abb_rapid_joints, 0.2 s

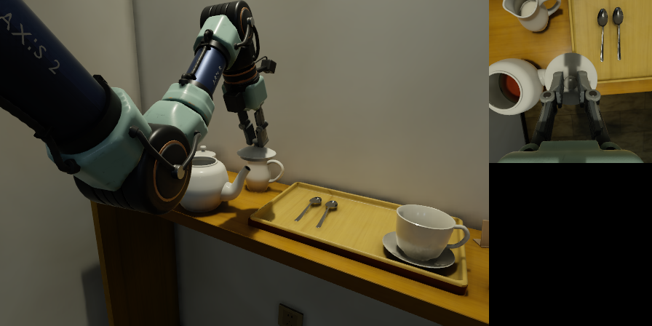R joints -12 36 94 -7 -106 -168, 581 97 1085, 42 -3 -91, -5 -100 0, 18. Torso joints 347. Base. Camera 25 -224 1234, 81 51 -31, 54 -84 2
MoveAbsJ [-12.1,36.4,94.4,-6.8,-106.4,-168.2], vmax, fine, tool0;
g_MoveTo 18.4;
Set_torso [346.9];
Set_base [0.0,0.0,0.0];

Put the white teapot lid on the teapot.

MoveAbsJ [-17.3,35.2,97.5,-6.6,-108.1,-169.0], vmax, fine, tool0;
g_MoveTo 8.8;
